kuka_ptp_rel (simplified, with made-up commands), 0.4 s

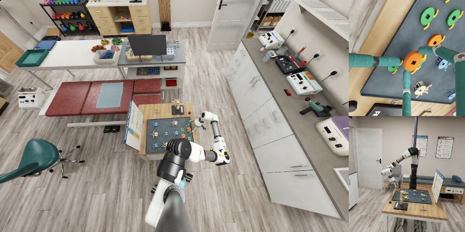R joints -51 11 71 93 -107 86 81, -3 -570 864, 33 18 -93, 81 45 38, 41, tips 0 -18 168, 28 15 201, -27 15 201. Torso joints 524. Base. Head -69 61. Camera -10 -70 2031, 17 -44 -88, -94 -35 0

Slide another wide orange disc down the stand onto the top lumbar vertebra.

PTP_REL {A1 -1.87, A2 7.05, A3 5.33, A4 3.58, A5 4.06, A6 6.24, A7 9.27}
GRIP(26.4)
SET_torso({t1 -0.9})
